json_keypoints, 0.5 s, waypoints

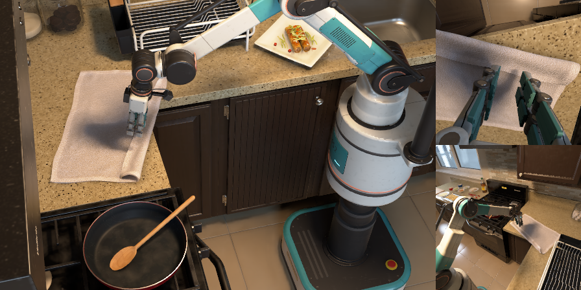R 792 -112 1017, 16 -6 -98, 37 93 1, 33. Camera 892 1272 2446, -17 -65 -74, -97 25 1
{"arm": {"points": [772.4, -105.2, 1135.2, 782.1, -137.0, 1016.8, 801.9, -87.3, 1017.2]}}

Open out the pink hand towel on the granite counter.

{"arm": {"points": [838.4, 1.4, 1103.7, 848.8, -31.5, 985.6, 867.1, 18.8, 985.4]}}
